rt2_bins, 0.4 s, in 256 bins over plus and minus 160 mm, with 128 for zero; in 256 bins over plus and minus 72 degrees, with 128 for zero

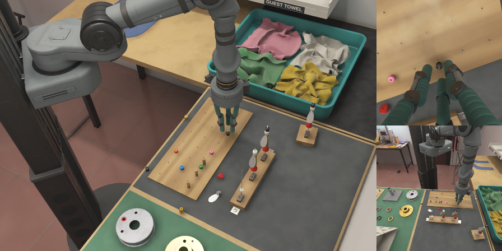R 509 -144 853, 0 0 -100, 49 87 0, 24. Base. Camera 185 -996 1908, 14 64 -75, 95 -31 -9

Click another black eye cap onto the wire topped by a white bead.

0 128 126 108 128 128 128 207 128 128 128
